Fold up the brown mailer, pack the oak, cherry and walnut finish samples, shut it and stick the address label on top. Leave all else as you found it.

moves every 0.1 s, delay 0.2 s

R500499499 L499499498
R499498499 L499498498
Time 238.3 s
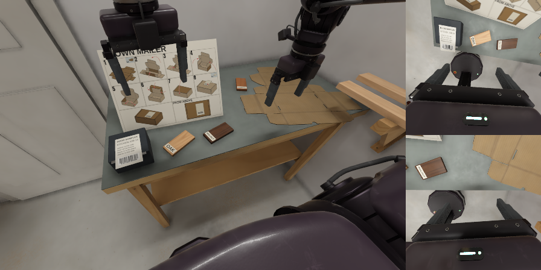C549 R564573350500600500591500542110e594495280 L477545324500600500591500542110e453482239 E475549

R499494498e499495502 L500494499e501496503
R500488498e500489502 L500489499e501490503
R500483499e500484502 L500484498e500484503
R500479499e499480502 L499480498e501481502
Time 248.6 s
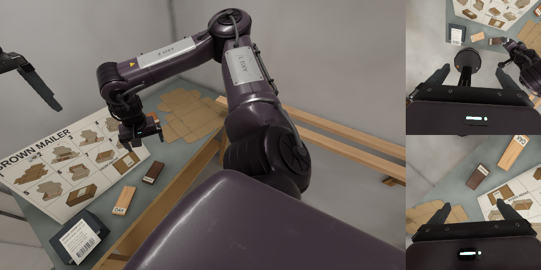C549 R447620342495599513408500461110e518530352 L427546292500600500549500587110e457483210 E440549

B506462513
B507458515
B508454517
B509450518
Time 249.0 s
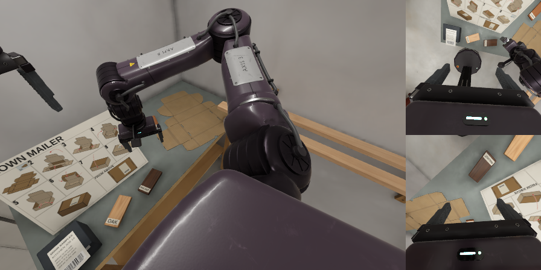C549 R446620342495599513408500461110e517530350 L427546292500600500549500587110e457483208 E440549

B510447519
B510445520
B510444521
B510444521
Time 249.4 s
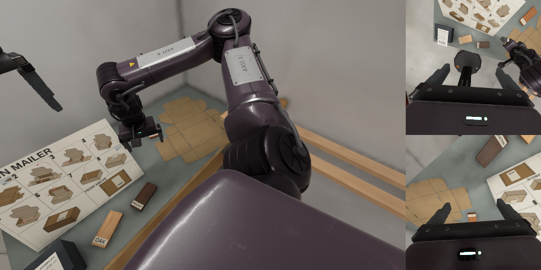C549 R446620342495599513408500461110e517530349 L427546292500600500549500587110e456483207 E440549

B510444520
B510445520
B509447520
B509449519
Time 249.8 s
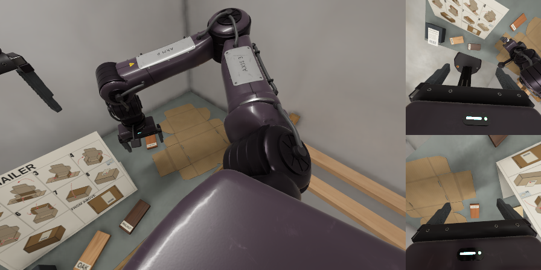C549 R446620341495599513408500461110e517530348 L427546292500600499549500587110e456482207 E440549

B508452517
B507457515
B507462514
B506467512
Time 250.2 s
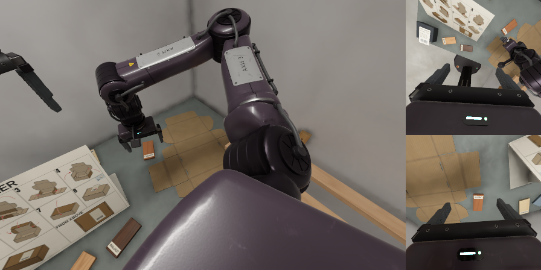C549 R446620341495599512408500461110e517529348 L427546292500600499549501587110e456482207 E440549

B505473510
B504479508
B502485505
B501492503
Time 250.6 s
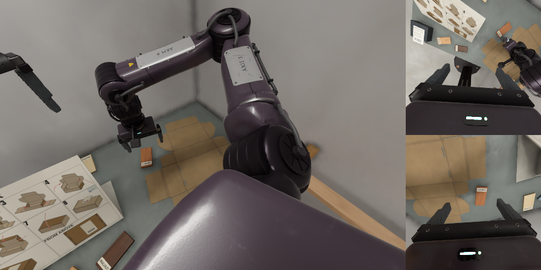C549 R446620341495599512408500461110e517529349 L427546291500600499549501587110e456482207 E440549

hold
hold
hold
hold
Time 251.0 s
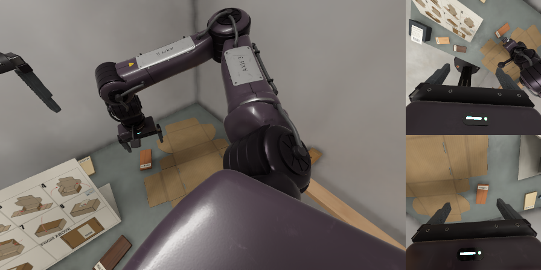C549 R446620341495599513408500461110e517529351 L427545291500600499550500587110e457482208 E440549

hold
hold
hold
hold
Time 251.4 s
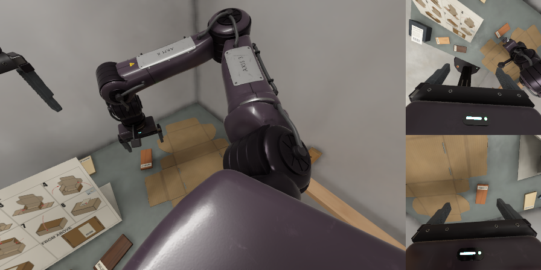C549 R446620341495599512408500461110e517530351 L427546292500600499549500587110e457482209 E440549

hold
hold
E507501
E529504
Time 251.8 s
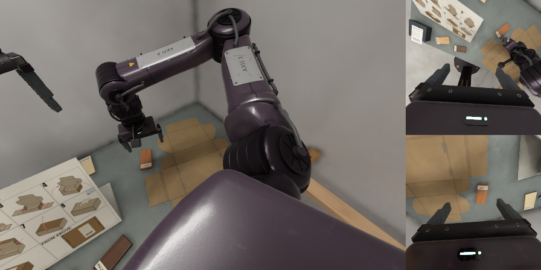C549 R446620341495599513408500461110e517530352 L427546292500600500549500587110e457482209 E440549

E561509
E591513
E610516
E612516
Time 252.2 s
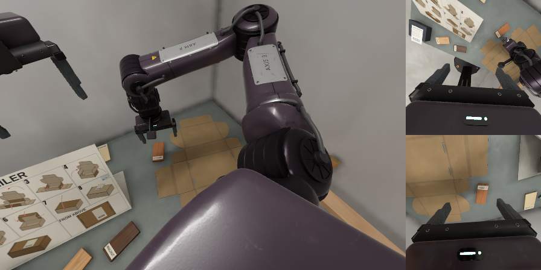C550 R465620349497599513403500476110e536529348 L438545303500600499563500578110e454482217 E449550

E597514
E565509
hold
hold
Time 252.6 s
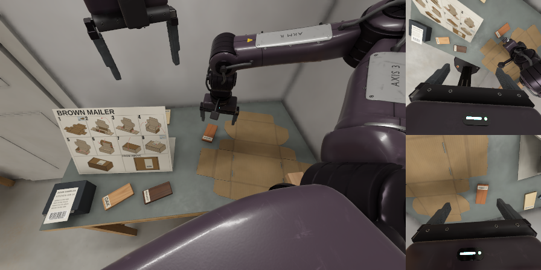C554 R517618355503599513402500518110e581528324 L473544324500600499589500545110e453481238 E473553

hold
hold
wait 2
R499508505500501500472 L483516489500492500472
R498518511500502500500 L466532480500483500500
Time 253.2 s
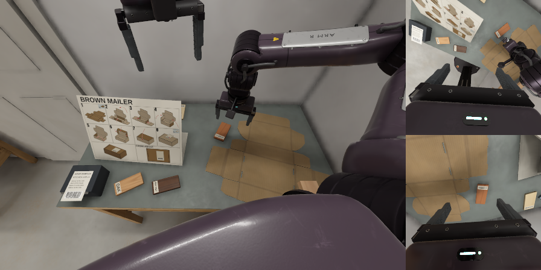C555 R531618352504599513404500529110e592528314 L484544327500600500594500535110e454481244 E480554

R496521512500503500500 L458536477500481500500
R496520512501503500500 L458536477500481500500
R498520513501503500500 L461536476500481500500e458505498
R499520513500503500500 L463536476500481500500e451513504
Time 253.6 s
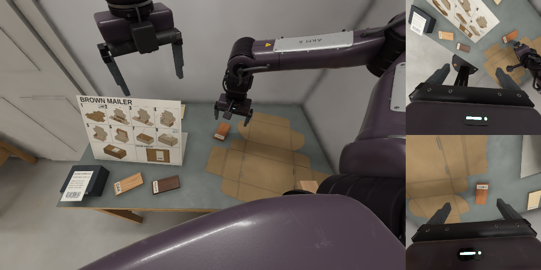C555 R530625356504599512405500532108e588530317 L472555321500600500585500553110e442479241 E480554

R498520512500503500500 L462536477500481500500e448519506
R497520512501503500500 L461536478500481501500e449524505
R497519513501503500500 L460536477500481501500e451527502
R497519513 L461536477500481500500e457527497
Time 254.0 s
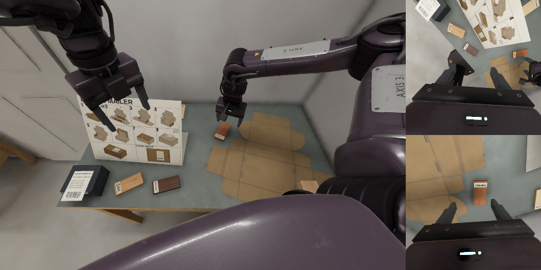C555 R530634363505599512407500536082e584534321 L455572311501600500566500575082e420484241 E480554

R498520512501502500500e489518507 L461536477500481500500e459529494
R499520512501503500500e489520507 L461536476500482501500e464529490
R499520512500503500500 L462536477500482501500e465533488
R498518511500503501500 L462536478500481500500e468534485
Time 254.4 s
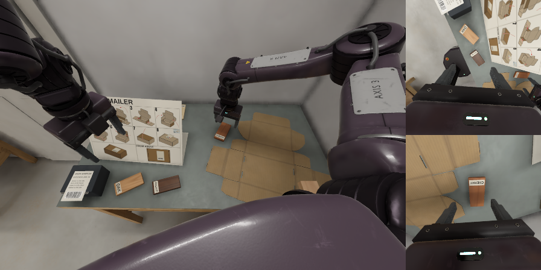C555 R529644369506599513408500540082e579540324 L438588301500600500540500591082e399497238 E480554

R498511507 L460536477500481500500
L461535477500481500500e475533478
L462536477500481501500e476538478
L462536477500481501500e480540476
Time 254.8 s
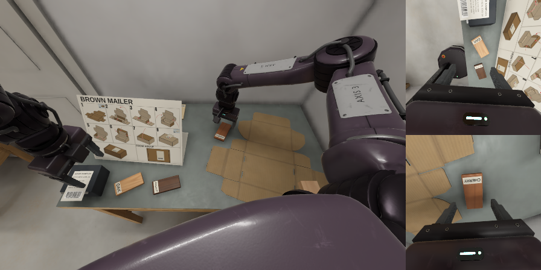C555 R528651374506599512410500543082e575545326 L421605291500600500512500599082e385511230 E480554

L462536478500481500500e484540473
L465534480500483500500e489538475
L478520487500489501500e495523486
L493505495
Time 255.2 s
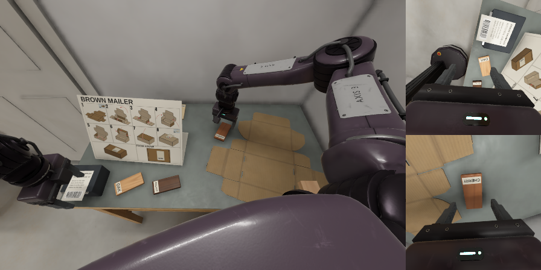C555 R528651374506599512410500543082e575545326 L404622282501600500483500598082e375530217 E480554

hold
hold
hold
hold
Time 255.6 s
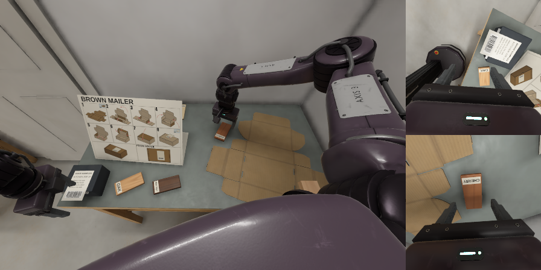C555 R528651374506599512410500543082e575545326 L398627278500600500473500596082e374536212 E480554

R501499499 L501499499
R502499500 L501498499
hold
hold
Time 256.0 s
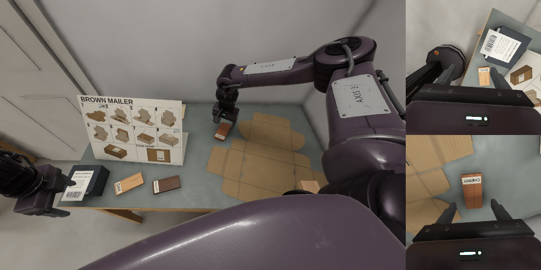C555 R528651374506599512410500543082e575545326 L398627279500600500473500596082e374536212 E480554

hold
R501522500
R501541501
R500535500
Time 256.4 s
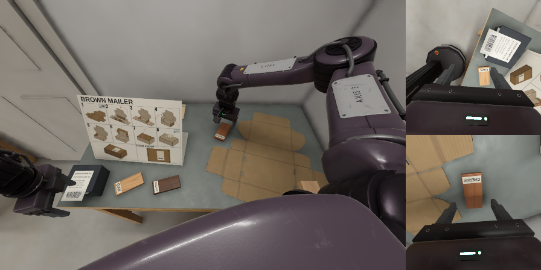C555 R529651374506599512410500543082e575545326 L398626279500600500473500596082e374536212 E480554

R500519500501499500500
R501507499 L501499498
R501501498
hold
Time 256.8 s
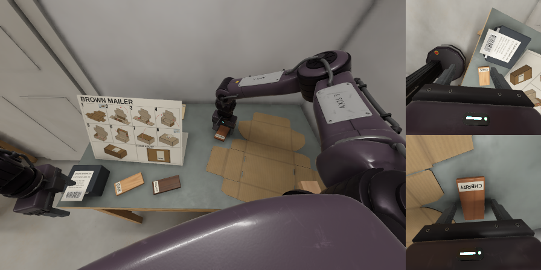C555 R529665375506599512410500543082e571553327 L398626278500600500473500596082e374536212 E480554

R500499499500500500460
R500499499500500500460
R501499499500500500460
hold
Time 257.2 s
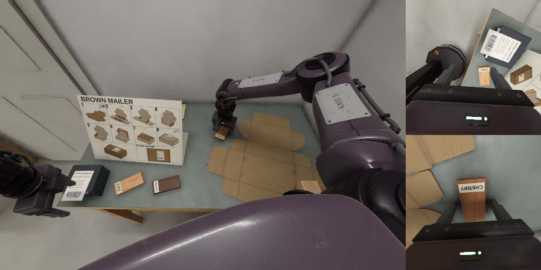C555 R529666375506599513410500543082e571553327 L398626278500600500473500596082e374536212 E480554

hold
R501500499500500500472
hold
hold
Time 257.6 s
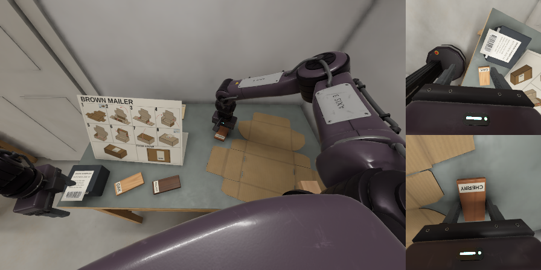C555 R529666375506599513410500543056e571553327 L398626278500600500473500596082e374536212 E480554

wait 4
R497483492500502500500e505496499
R493468482500505500500e513492497
R487473467500509500500e509493498
R482487454500512500500e501498500
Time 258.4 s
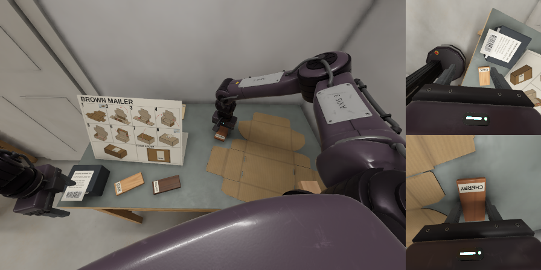C555 R528663373506599512410500544055e573552327 L398627278500600500473500596082e374536212 E480554

R479493449500513500500e497502501
R478494448500513500500e491501503
R478494448499513500500e484497505
R479494449499513500500
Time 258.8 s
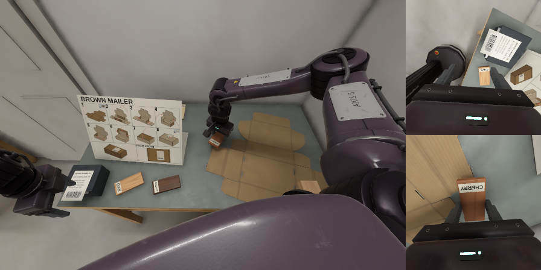C555 R521655356508599512419500558055e576550326 L398627279500600500473500596082e374536213 E480554

R479494448500513500500
R478495449500513500500e472501506
R469497458499513500500e456495507
R459500468499513500500e446497504
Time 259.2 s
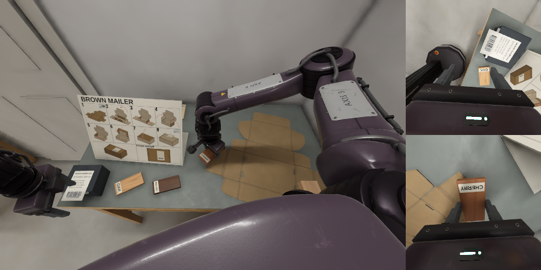C555 R511653333510599510432500573055e569551328 L398627279500600500473500596082e374536213 E480554

R453503473500513500500e441500500
R451504474500513500500e441500495
R451503475500514500500e444505490
R452502475500514501500e448502486
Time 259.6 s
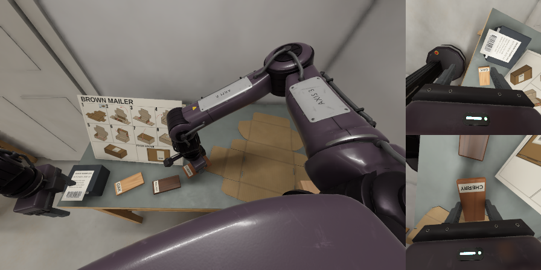C555 R494653317512599508448500585055e547549329 L398627279500600500473500596082e374536213 E480554

R452503475500513501500e446495481
R455503478500512501500e451496479
R473501486500507501500
R492500495
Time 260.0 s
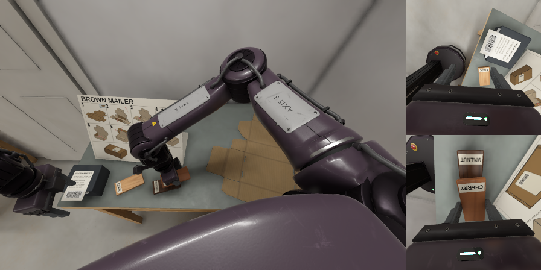C555 R471655306514599505467500594055e522549323 L398626279500600500473500596082e374536213 E480554

hold
hold
R502499499500500500500
R501499499
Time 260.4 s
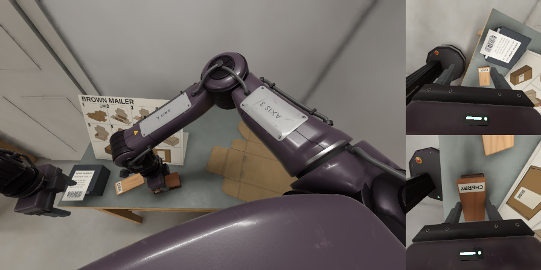C555 R464656303513599504473500596055e516549319 L399627279500600500473500596082e375536213 E480554

R501504499
R501514500
R502518500
R502514499
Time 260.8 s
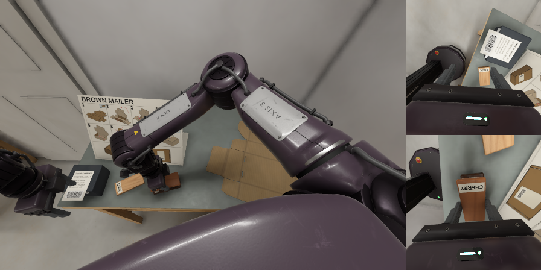C555 R464656303514599504473500596055e515550319 L398627279500600500473500596082e374536213 E480554

R501508500500500500523
hold
hold
hold
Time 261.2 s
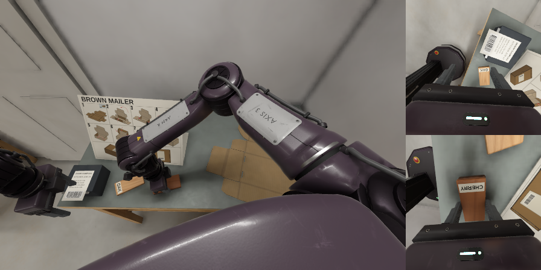C555 R464663303514599504473500596055e514554318 L398627279500600500473500596082e374536213 E480554

hold
hold
hold
hold
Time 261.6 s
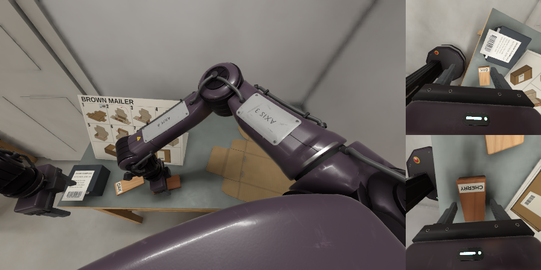C555 R464663303514599503473500596078e514554318 L398627279500600500473500596082e374536213 E480554

hold
hold
R502499500
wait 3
R509482500501501500500 L514504504
R519466502501503500500 L527508508
R536472506500505500500 L532508510
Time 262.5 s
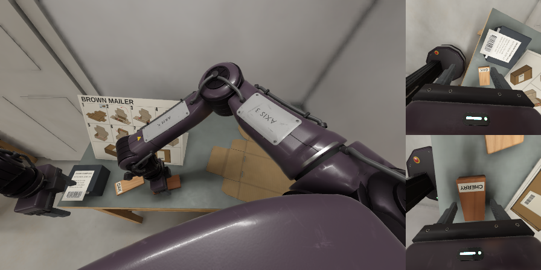C555 R464663303514599503473500596078e514554318 L398627279500600500473500596082e374536213 E480554

R550485508500506499500e540487517 L532509510
R556491508500507498500e542488514 L531509510e503503528
R556492508500508498492e544490511 L530509510
R555493509500508498500e546491508 L530509509
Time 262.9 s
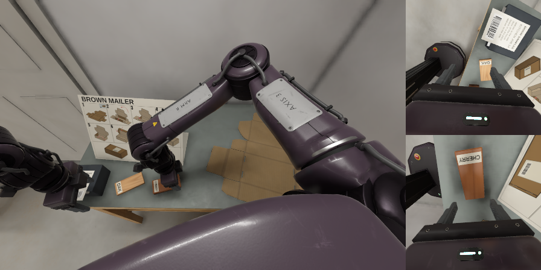C555 R479652305514599504479499598078e528546325 L411631283500600500473500596082e376532226 E480554

R555495510500507498500 L530509509
R554499514500507498500 L530509510
R553504518500507498500 L531510511
R552506521500506498500 L538512513
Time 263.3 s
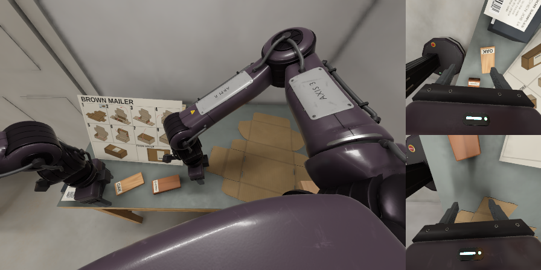C555 R503649309517599502491500600070e550542329 L424635287500600500473500596082e379533240 E480554

R552506520499506498500e544497491 L545514515
R553506520500507498500e543497488 L548515516
R552506520500507498500 L548516516
R552506519500507497500e542510483 L547516516
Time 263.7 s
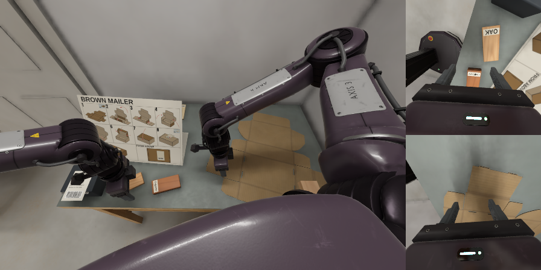C555 R526651318520598499501501600070e572541327 L440641294500600499473500596082e387535258 E480554

R551506519500506497500 L543514514
R551506519500506498500e536511479 L527508508
R551505520501507498500e533511478
R550505518500507498500e526507480
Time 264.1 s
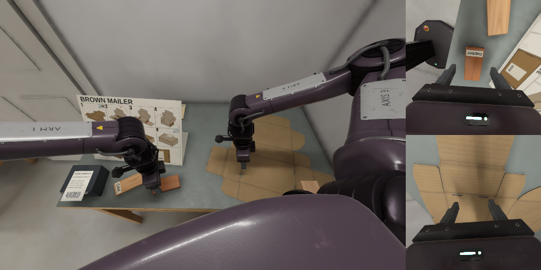C555 R549654327523597496512501599070e591543318 L461648301500600499473501596082e402542275 E480554

R549505519500507498500e522510482
R550505520501507497500
R548505518500506497500
R529502511500503499500 L500500500
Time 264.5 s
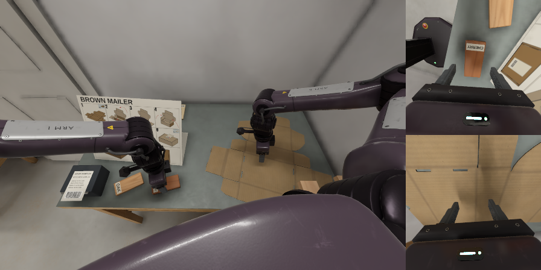C555 R571657337525597494523501597070e605548308 L463649302500600500473500596082e404543276 E480554

hold
R499498499
hold
hold
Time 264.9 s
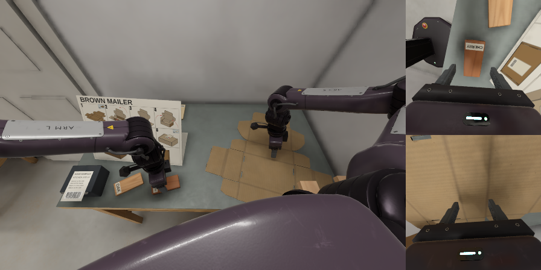C555 R585659342526596492528501596070e608549304 L462649302500600500473500596082e403543276 E480554

hold
R499500499
R498499499 L499499498
hold
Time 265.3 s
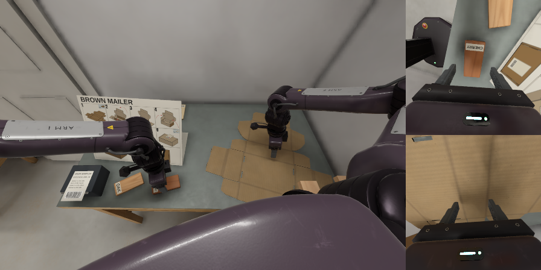C555 R585659342526596492528500596070e609549304 L462649302500600500473500596082e404543276 E480554

R498499498 L499500499
L499500499
R500499499
L499510499
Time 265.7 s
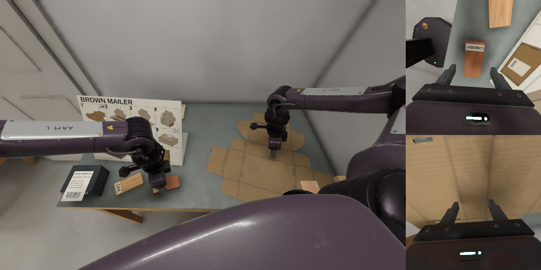C555 R584659342526596492528500596070e608549304 L462649302500600500473500596082e404543276 E480554

L499528498
L499535498
L499528499
L499519498
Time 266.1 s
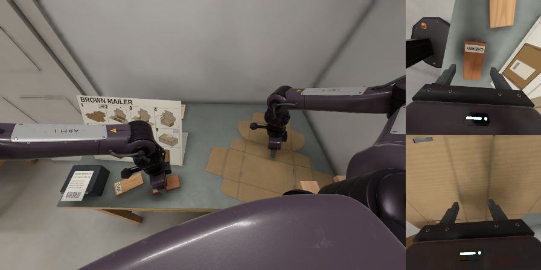C555 R584659342526596492528500596070e608549305 L462655302500600500473500596082e404546277 E480554

L500513498
L500508498
hold
hold
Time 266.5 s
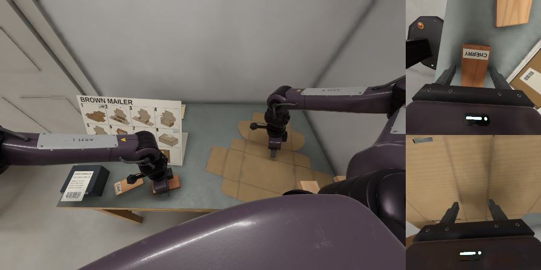C555 R584659342526596492528500596070e608549304 L462665301500600500473500596082e406553278 E480554

L499500499501500500460
L499500499501500500460
L500499499500500500460
L500499499
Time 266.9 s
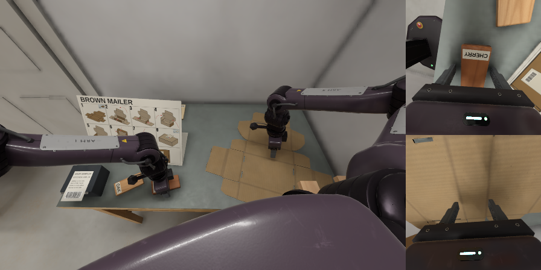C555 R584659342526596492528500596070e608549304 L462666301500600500473500596082e406553278 E480554

L500499499500499500472
hold
L499500499
hold
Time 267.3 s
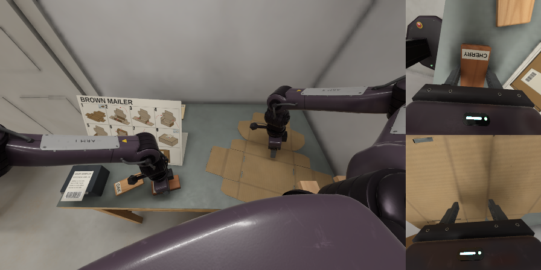C555 R584659342526596492528500596070e608549304 L462666301500600500473500596055e406553278 E480554

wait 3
L497485499
L490472499500499500500
L471478500500496500500e479479485
L452492500500494500500
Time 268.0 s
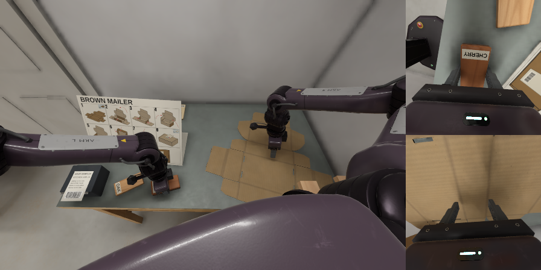C555 R584659342526596492528500596070e608549304 L462664301500600500473500596055e405552277 E480554

L443498501500492499500
L442499501500491500500e468504467
L442498501500492500500e471505466
L446498500500493500500
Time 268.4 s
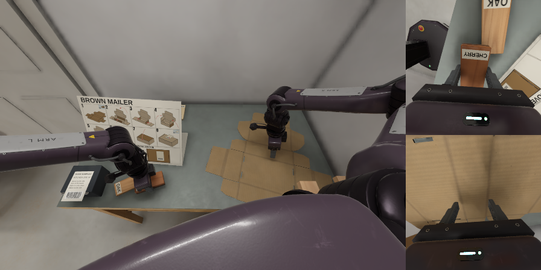C555 R584659342526596492528500596070e608549305 L443659302500600500464500593055e393546267 E480554

L467498500500495501500
L490500499
hold
L501499499
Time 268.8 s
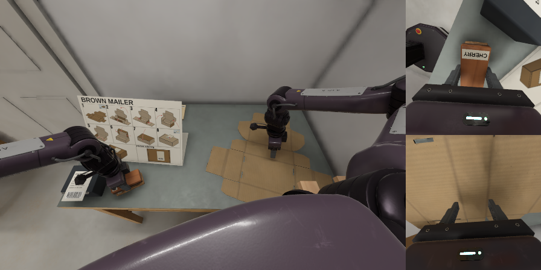C555 R585659342526596492528500596070e609549305 L423658303500600500455500589055e384546255 E480554

hold
hold
hold
hold
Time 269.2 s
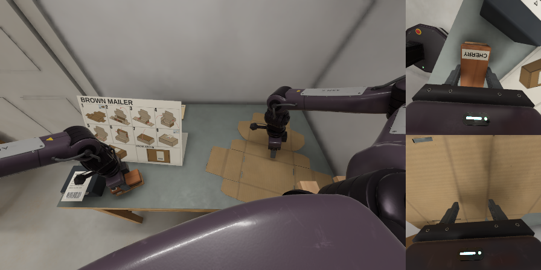C555 R585659342526596492528500596070e608549305 L422658303499600500454500589055e384546255 E480554

hold
L500506499e498511499
L500512499e498517497
L499512498e500513500
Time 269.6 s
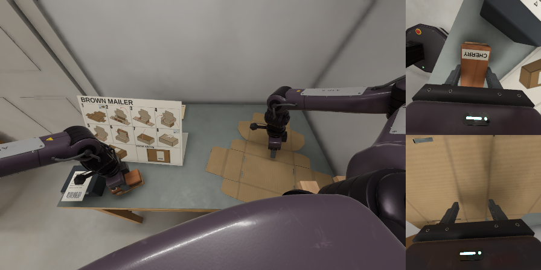C555 R585659342526596492528500596070e608549305 L422659303500600500454500589055e384546255 E480554

L499508499501500499521e502505503
L500504500e502501503
L500500499500500500500e501503501
Le500502500
